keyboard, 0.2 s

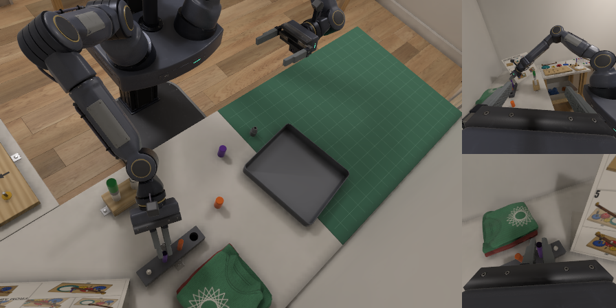R -12 823 169, 29 62 -73, -93 1 -36, 11. L 239 627 692, -81 11 -58, -55 22 81, 110. Base. Camera 1726, 16 86 48, 98 -18 0

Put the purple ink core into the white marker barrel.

R> a4 r20 w8 x11
